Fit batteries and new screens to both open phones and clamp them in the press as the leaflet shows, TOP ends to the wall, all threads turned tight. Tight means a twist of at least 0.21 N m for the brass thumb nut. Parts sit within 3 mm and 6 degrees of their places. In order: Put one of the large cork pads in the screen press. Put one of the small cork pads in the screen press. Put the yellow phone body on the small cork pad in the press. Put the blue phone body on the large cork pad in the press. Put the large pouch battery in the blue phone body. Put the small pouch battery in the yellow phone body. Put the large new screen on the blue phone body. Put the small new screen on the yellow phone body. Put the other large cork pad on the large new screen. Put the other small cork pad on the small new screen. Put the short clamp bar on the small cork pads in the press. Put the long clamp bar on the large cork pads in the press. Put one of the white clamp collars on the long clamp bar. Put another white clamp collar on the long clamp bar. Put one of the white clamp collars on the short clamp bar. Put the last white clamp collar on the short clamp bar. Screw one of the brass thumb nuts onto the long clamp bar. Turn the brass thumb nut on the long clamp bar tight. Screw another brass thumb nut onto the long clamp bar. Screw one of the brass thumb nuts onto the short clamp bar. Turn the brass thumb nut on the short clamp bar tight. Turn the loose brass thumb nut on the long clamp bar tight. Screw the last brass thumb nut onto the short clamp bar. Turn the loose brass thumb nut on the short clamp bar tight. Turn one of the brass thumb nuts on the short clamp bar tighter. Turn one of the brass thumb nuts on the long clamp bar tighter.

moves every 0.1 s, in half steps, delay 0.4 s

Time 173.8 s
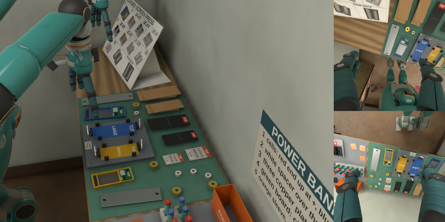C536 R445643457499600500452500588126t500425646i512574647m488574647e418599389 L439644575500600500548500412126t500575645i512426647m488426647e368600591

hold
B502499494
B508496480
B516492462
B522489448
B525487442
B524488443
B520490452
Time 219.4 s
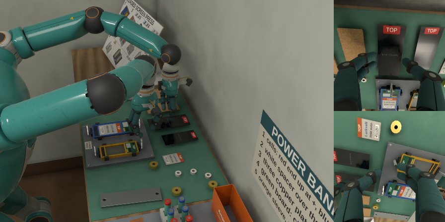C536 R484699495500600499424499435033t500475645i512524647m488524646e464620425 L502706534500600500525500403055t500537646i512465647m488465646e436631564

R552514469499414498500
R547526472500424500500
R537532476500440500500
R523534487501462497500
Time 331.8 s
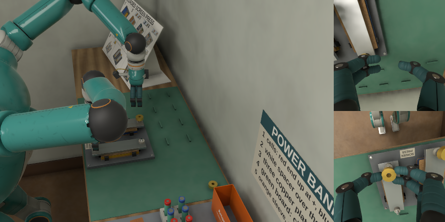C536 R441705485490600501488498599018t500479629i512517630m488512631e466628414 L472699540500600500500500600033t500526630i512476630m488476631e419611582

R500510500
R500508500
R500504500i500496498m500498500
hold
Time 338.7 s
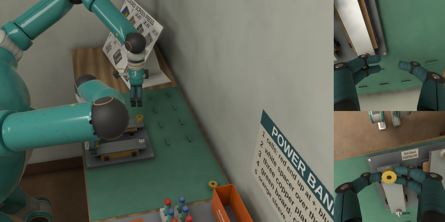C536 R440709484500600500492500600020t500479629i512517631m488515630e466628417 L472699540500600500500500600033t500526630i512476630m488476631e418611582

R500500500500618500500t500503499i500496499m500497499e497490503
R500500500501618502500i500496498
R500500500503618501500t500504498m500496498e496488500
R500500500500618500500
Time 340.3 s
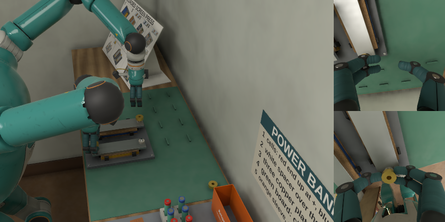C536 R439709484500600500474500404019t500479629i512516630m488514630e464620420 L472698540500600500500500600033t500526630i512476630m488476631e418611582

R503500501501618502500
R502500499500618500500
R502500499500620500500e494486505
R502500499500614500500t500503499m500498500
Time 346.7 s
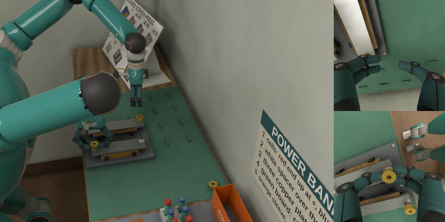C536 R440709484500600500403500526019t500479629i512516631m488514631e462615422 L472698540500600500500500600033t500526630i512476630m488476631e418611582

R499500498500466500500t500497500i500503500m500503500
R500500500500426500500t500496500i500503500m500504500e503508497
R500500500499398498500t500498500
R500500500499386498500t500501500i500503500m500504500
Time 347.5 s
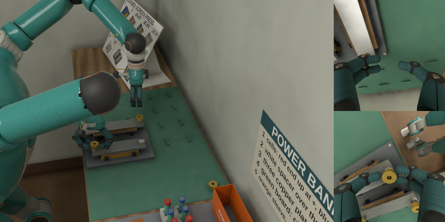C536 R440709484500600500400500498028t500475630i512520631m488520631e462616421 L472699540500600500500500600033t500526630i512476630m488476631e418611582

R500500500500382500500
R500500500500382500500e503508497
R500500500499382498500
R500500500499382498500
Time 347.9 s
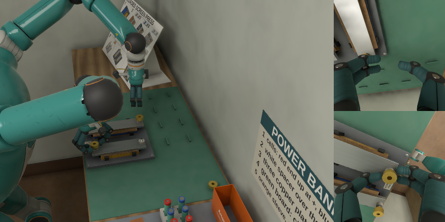C536 R440709484500600500440500420028t500477630i512522630m488522630e463619420 L472699540500600500500500600033t500526630i512476630m488476631e418611582

R500500500500382500500e503510497
R500500500500382500500
R500500500500382500500
R500500500500382500500e503510497
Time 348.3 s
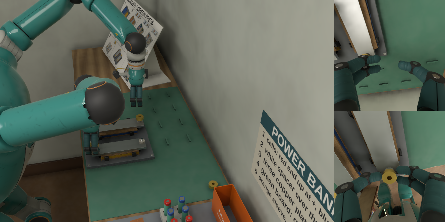C536 R440709484500600500525500403028t500477630i512522630m488522630e464621420 L472699540500600500500500600033t500526630i512476630m488476631e418611582

R502500499500382500500
R500500500499384498500e502504499
R500500500499382498500
R500500500500382500500
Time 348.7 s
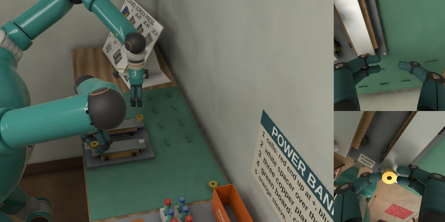C536 R440709484500600500591500459028t500477630i512522630m488522630e465624419 L472699540500600500500500600033t500526630i512476630m488476631e418611582

R500500500500382500500e502506495
R502500499500382500500
R500500500500382500500i500496500m500496500
R500500500500382500500i500495500m500495500e502508499
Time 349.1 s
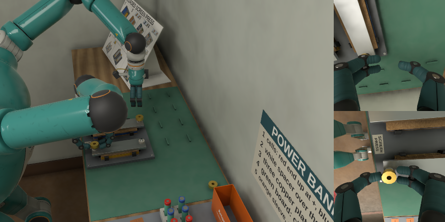C536 R440709484500600500589500546028t500477630i512522630m488522630e466626418 L472699540500600500500500600033t500526630i512476630m488476631e418611582

R499500498499390498500i500495500
R500500500499434498500i500495500m500495500
R500502500500478500500i500499500m500495500
Ri500501500m500495500
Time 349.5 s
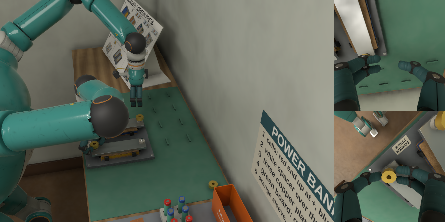C536 R440709484499600500519500598025t500477630i512519630m488519630e466628418 L472698540500600500500500600033t500526630i512476630m488476631e418611582

Rt500502499i500499499m500500499
R499500498500508500500t500504499i500497499m500499499
R499500498500550500500t500506498i500495498m500497498e497490499
R500500500500594500500t500503499i500496499m500497499
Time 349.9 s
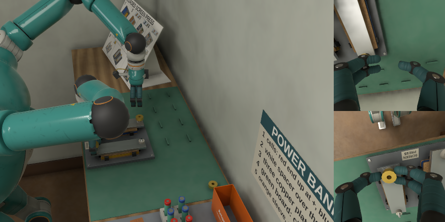C536 R440709485500600500489500599022t500477630i512517631m488515631e466628418 L472699540500600500500500600033t500526630i512476630m488476631e418611582

R500500500501614502500
R500500500501618502500e496488502
R500500500500618500500t500504498
R500500500500616500500i500496498m500497498
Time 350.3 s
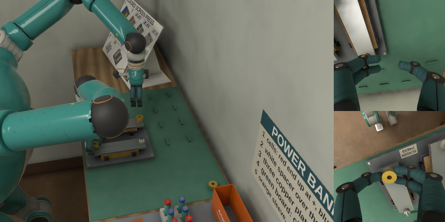C536 R440709484500600500526500596020t500479629i512517630m488515630e466627418 L472699540500600500500500600033t500526630i512476630m488476631e418611582

R500500500500618500500e499492498
R501500502500618500500t500506498i500495498m500495498
R501500502500618500500e497488503
R501500502503618501500
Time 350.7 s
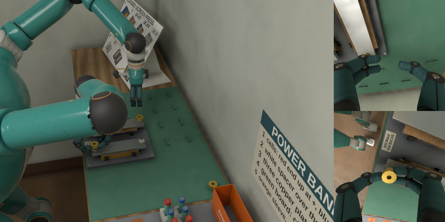C536 R440709484500600500592500540020t500479629i512516631m488515630e466626418 L472699540500600500500500600033t500526630i512476630m488476631e419611582

R501500502503618501500e496486500
R501500502500618500500
R501500502498618501500
R503500501501618502500e495490504
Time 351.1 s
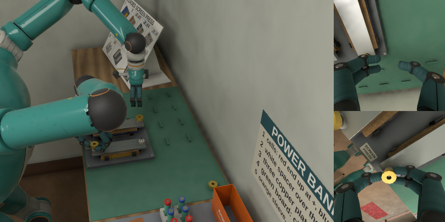C536 R440709484500600500588500453019t500479629i512516630m488515630e465624419 L472698540500600500500500600033t500526630i512476630m488476631e418611582

R503500501500616500500
R503500501500618500500
R503500501500620500500e496490506
R503500501501618502500
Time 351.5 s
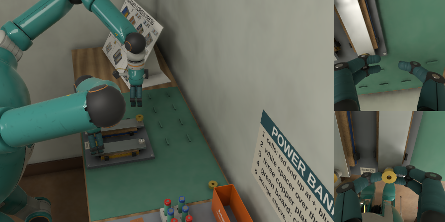C536 R440709484500600500518500402019t500479629i512516630m488515630e464621419 L472699540500600500500500600033t500526630i512476630m488476631e418611582

R503500501501618502500e494484505
R503502501500618500500
R502500499500618500500
R502500499501616502500e493484503
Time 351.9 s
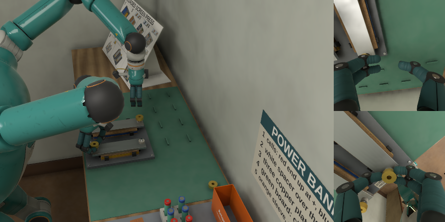C536 R439709484500600500434500425019t500479630i512516631m488515630e464619420 L472698540500600500500500600033t500526630i512476630m488476631e418611582

R502502499501618502500
R502500499500614500500t500504498i500496499m500497499
R500500500500586500500t500501500i500498500m500499500
R500500500501554502500t500499500i500501500m500501500
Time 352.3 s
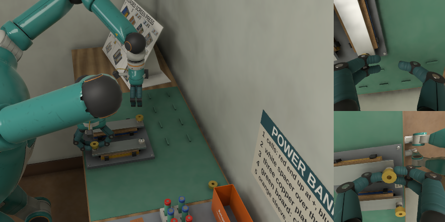C536 R440709484500600500400500504019t500480629i512516631m488515630e462616422 L472699540500600500500500600033t500526630i512476630m488476631e419611582

R500500500500510500500t500498500i500502500m500502500
R500502500500468500500t500497500i500504500m500503500
R500502500500426500500t500497500m500503500e503506497
R502500499500398500500i500503500m500503500
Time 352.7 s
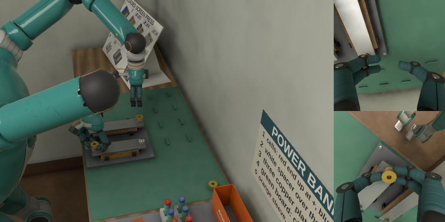C536 R440709484500600500423500564020t500478630i512517631m488515631e462614422 L472699540500600500500500600033t500526630i512476630m488476631e418611582

R500498500499386498500t500501500m500504500
R500500500499384498500e505508496
R500500500500382500500
R500500500500384500500
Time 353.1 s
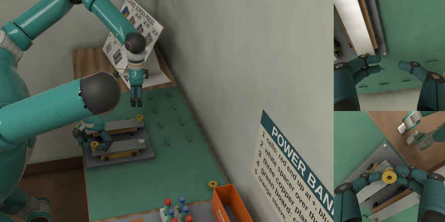C536 R440710484500600500402500520027t500476630i512520631m488519631e462615422 L472699540500600500500500600033t500526630i512476630m488476631e418611582

R500502500499384498500e505512497
R500500500499382498500
R499500498500384500500e501506497
R500500500500384500500
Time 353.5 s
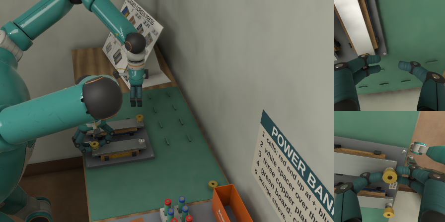C536 R440709484500600500422500437027t500477630i512521631m488522631e463619420 L472699540500600500500500600033t500526630i512476630m488476631e418611582

R500500500499384498500
R500500500500384500500t500505500i500495500m500495500e503508497
R500500500500384500500t500506500
R500500500500392500500i500494500m500495500
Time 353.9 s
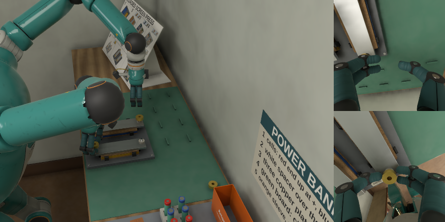C536 R440710484500600500501500400027t500477630i512521631m488522631e464620420 L472699540500600500500500600033t500526630i512476630m488476631e419611582

R499500498500432500500t500499499i500494499m500495499
R501500497500476500500i500494499m500500499
Rt500501498i500499499m500498499
Rt500505498i500499499m500498499
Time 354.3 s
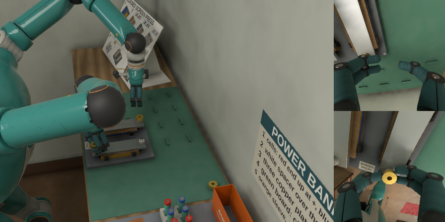C536 R440709485500600500577500436020t500480630i512517631m488518631e465623419 L472699540500600500500500600033t500526630i512476630m488476631e418611582

R497500499500508500500t500507497i500498498m500496498
R499500498500550500500e496488502
R499500498500594500500t500506497i500496498m500495498
R500500500500614500500t500506498
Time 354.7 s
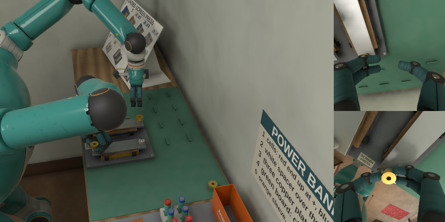C536 R440710484500600500583500444020t500479630i512515631m488517631e465624419 L472699540500600500500500600033t500526630i512476630m488476631e418611582

R500500500500618500500e498490501
R500500500500618500500i500497499
R498500501500616500500e496488506
R498500501503618501500
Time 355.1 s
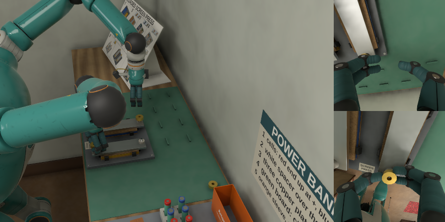C536 R440710484500600500538500408018t500480629i512514630m488517630e465622420 L472699540500600500500500600033t500526630i512476630m488476631e418611582

R498500501503616501500e493482503
R498500501500616500500
R499500503500616500500
R499500503501618502500
